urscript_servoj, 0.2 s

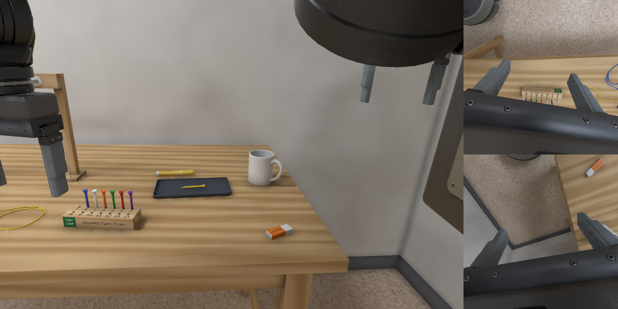R joints 141 -14 -130 97 -30 43 -154, 453 50 307, 0 0 -100, 0 100 0, 110. L joints 132 30 101 118 45 17 111, 212 638 199, 1 -1 -100, 12 99 0, 92. Torso joints 741. Camera -104 337 362, 94 6 -32, 7 -100 3
servoj([2.4614, -0.2382, -2.2697, 1.6862, -0.5253, 0.7592, -2.6857]) # right
rq_move(0) # right
servoj([2.3066, 0.5249, 1.7557, 2.0680, 0.7839, 0.2919, 1.9408]) # left
rq_move(43) # left
set_torso([0.741])

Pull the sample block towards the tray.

servoj([2.2356, 0.5188, 1.8574, 1.9758, 0.8126, 0.2823, 1.7665]) # left
rq_move(46) # left
